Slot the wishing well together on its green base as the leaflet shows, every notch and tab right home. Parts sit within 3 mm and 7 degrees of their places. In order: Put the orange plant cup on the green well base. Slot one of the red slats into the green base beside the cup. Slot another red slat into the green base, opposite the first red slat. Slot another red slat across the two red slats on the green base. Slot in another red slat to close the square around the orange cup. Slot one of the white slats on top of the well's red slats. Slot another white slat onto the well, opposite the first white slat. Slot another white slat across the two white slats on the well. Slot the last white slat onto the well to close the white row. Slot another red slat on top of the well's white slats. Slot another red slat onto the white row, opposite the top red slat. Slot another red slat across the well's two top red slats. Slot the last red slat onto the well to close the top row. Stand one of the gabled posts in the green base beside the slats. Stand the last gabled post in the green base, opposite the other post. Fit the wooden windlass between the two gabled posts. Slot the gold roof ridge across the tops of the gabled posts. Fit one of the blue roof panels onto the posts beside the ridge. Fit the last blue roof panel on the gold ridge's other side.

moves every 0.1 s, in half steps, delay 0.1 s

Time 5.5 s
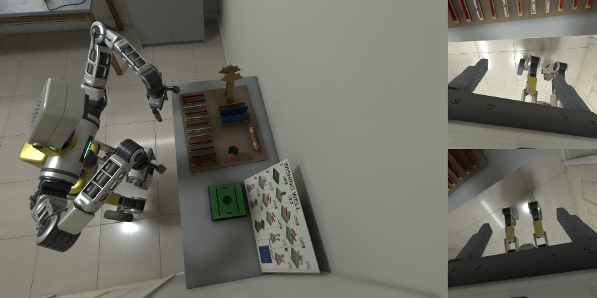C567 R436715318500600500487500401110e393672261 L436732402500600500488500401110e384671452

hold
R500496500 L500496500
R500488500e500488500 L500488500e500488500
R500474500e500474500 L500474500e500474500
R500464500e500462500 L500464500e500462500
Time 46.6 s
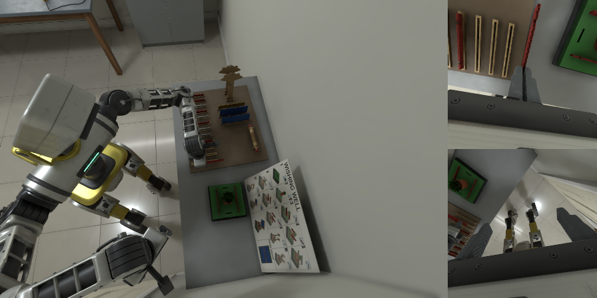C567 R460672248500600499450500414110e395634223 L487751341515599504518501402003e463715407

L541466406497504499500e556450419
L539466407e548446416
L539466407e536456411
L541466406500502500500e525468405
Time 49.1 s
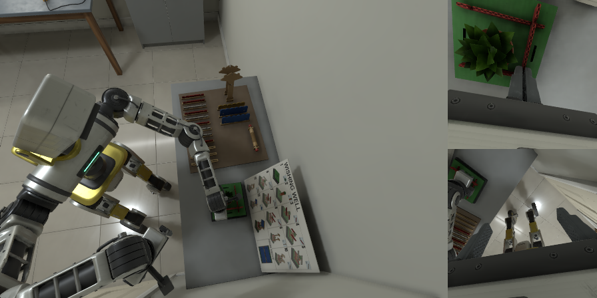C567 R460672248500600500450500414110e395634223 L509765292515599502514499401003e473709358

L500512500
L500512500498500501500
L500510500498500501500
hold
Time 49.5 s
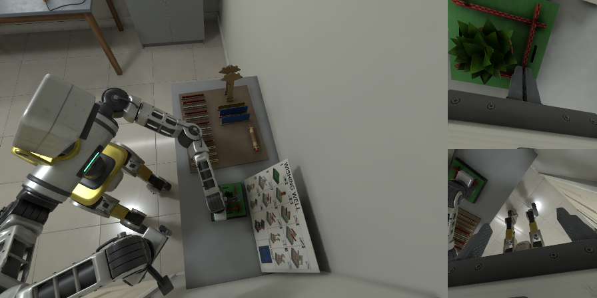C567 R460672248500600500450500414110e395634223 L509767291515599501514499401003e473710357

hold
L501502502500500500510
hold
L500502500
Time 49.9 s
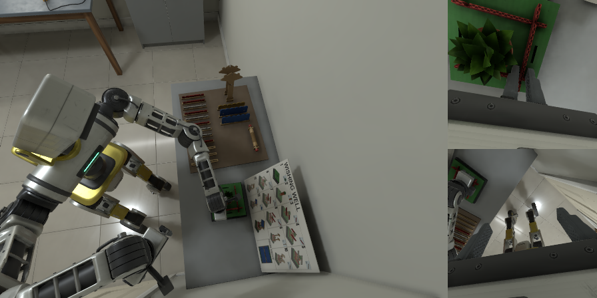C567 R460672248500600500450500414110e395634223 L509768292515599501514499401013e473710358

hold
L500484500
L500456500
L501424502
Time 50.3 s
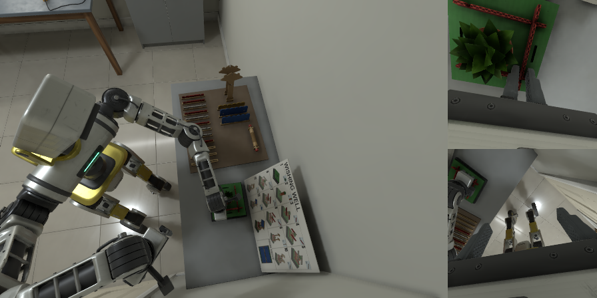C567 R460672248500600500450500414110e395634223 L509765292515599501514499401013e473710358

L499402503
L489406523
L476436559
L466472588501498502500
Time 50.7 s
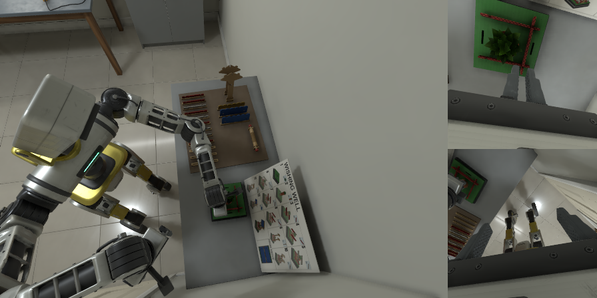C567 R460672248500600500450500414110e395634223 L507747295516599501514498401013e476704361

L461502602e498512604
L458520605501498502500e490510610
L456524606503496501500e481512610
L455524607
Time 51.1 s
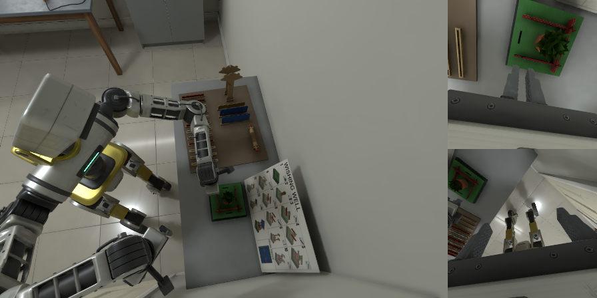C567 R460672248500600500450500414110e395634223 L499747316516599501516499401013e476705382

L456524606
L456524606501498502500
L456524606
L456522606501498502500
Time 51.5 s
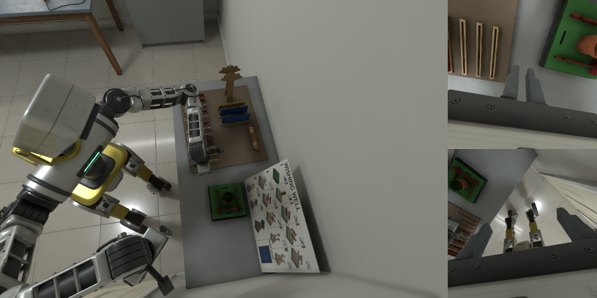C567 R460672248500600500450500414110e395634223 L490751339516599502517499402013e469706405

L456522606501498502500
L456522606
L456522604500498500500
L460530600
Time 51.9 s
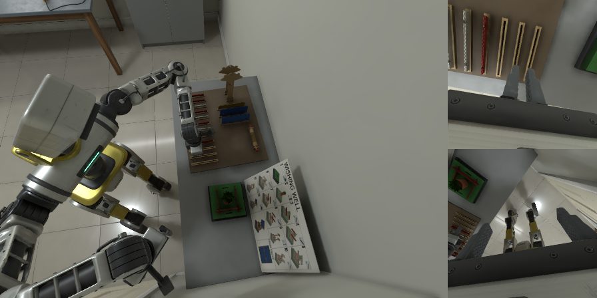C567 R460672248500600500450500414110e395634223 L480756362515599502518499402013e455697427

L463544592503498501500
L472552570503498501500
L484554539
L495544516
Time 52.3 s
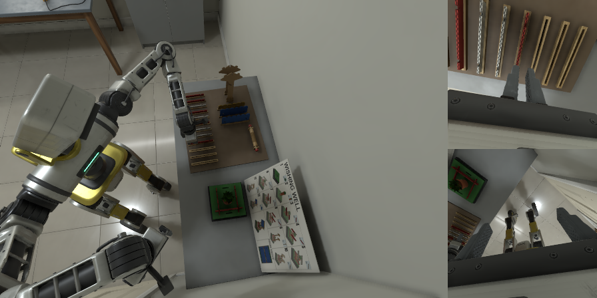C567 R460672248500600500450500414110e395634223 L473766379515599503520500402013e443682439

hold
L500504500
hold
hold
L500522500
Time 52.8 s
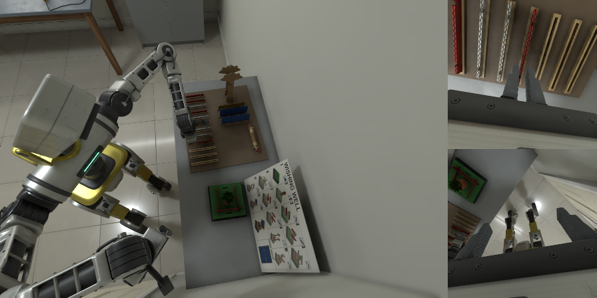C567 R460672248500600500450500414110e395634223 L473770380515599503520500402013e443683439

L499540498
L499530498
L500510500
hold
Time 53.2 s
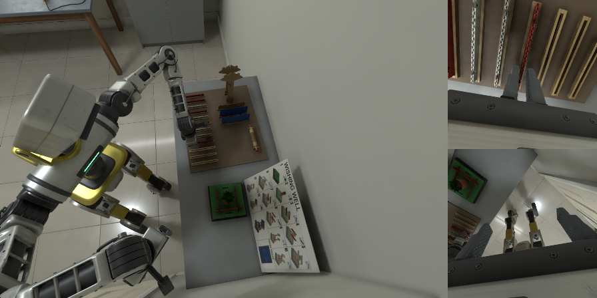C567 R460672248500600500450500414110e395634223 L473775380515599503520500402013e444687438

hold
L500500500500498500487
hold
hold
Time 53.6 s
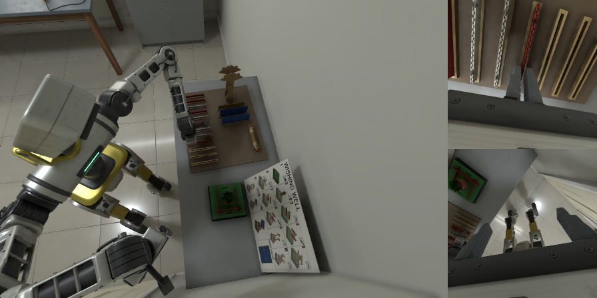C567 R460672248500600500450500414110e395634223 L473775380515599504521500402003e444687438

hold
L502494499
L503472496
L507448488
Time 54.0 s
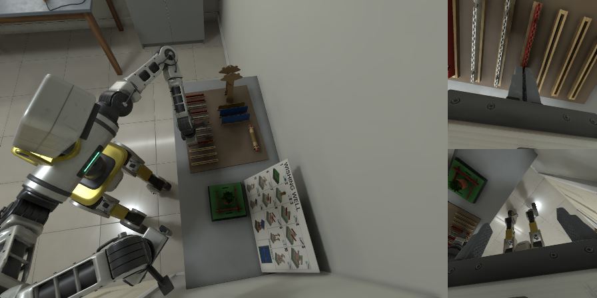C567 R460672248500600500450500414110e395634223 L473774380515599504521500402003e444687438

L521448456497502499500
L537462426
L547476405501502502500e562580440
L549484400501502502500e567576424
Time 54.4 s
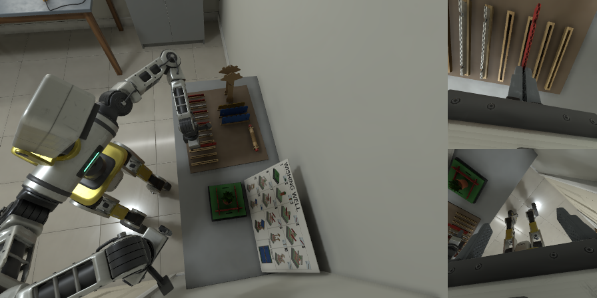C567 R460672248500600500450500414110e395634223 L478765368515599502520499402003e447690435

L551486399500504500500e565566414
L549486400e559556411
L549486400499502498500e554544406
L551486399499502498500
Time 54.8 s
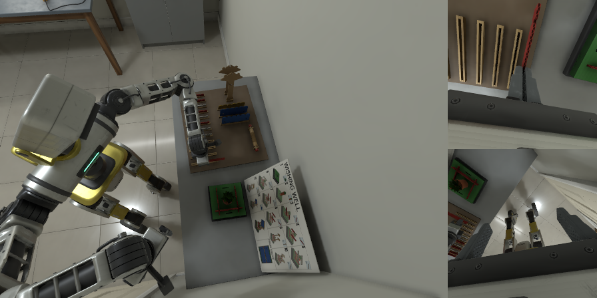C567 R460672248500600499450500414110e395634223 L489762347514599502518500402003e461705418

L549486400499504498500
L549486400
L550490402500502500500
L546496408500502500500
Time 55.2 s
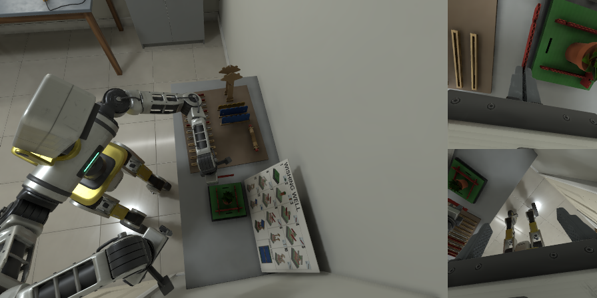C567 R460672248500600499450500414110e395634223 L500759325515599502516500401003e471710396

L532516438
L514534471499502498500
L505528491
hold
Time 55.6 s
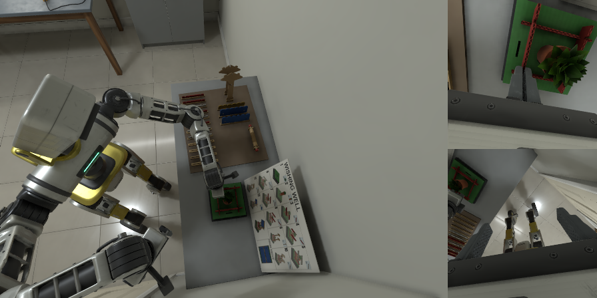C567 R460672248500600500450500414110e395634223 L506763314515599502515500401003e474712381

hold
hold
L501502502
L500506500
L500510500497500499500
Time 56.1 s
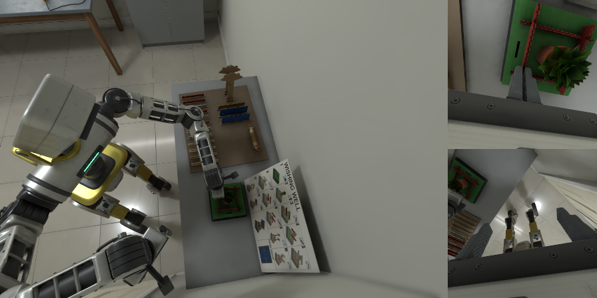C567 R460672248500600500450500414110e395634223 L506763314515599502514500401003e473712381

L497510499
L500510500
L500512500
L500512500
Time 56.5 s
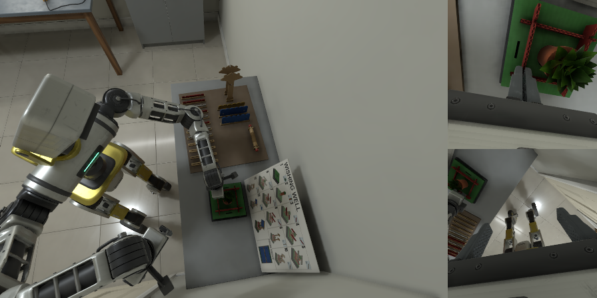C567 R460672248500600500450500414110e395634223 L506766314515599501514499401003e473713381

L500512500
L500510500
hold
hold
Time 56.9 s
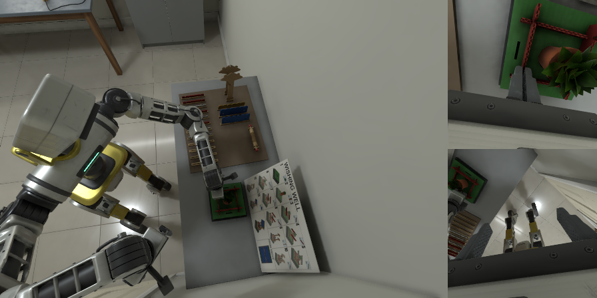C567 R460672248500600500450500414110e395634223 L506767314515599501514499401003e472714381

L500504500500500500510
hold
hold
hold
L500494500
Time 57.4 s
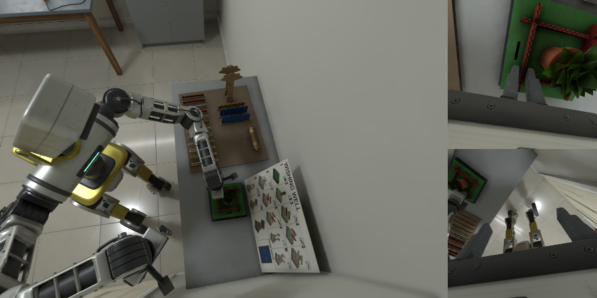C567 R460672248500600500450500414110e395634223 L506768314515599501514499401013e472714381

L499470503
L495446509e512474514
L483440537
L468452571500498500500
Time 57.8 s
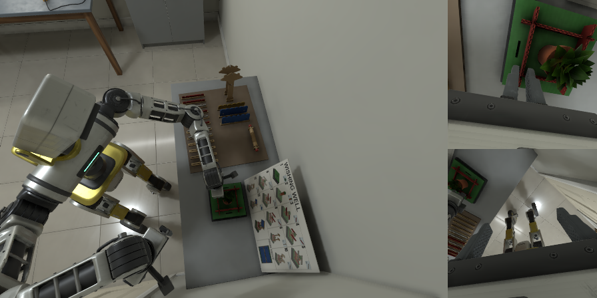C567 R460672248500600500450500414110e395634223 L505762315516599501514498401013e473712382

L458476592
L454498601501496502500
L453508603
L453508603503498501500
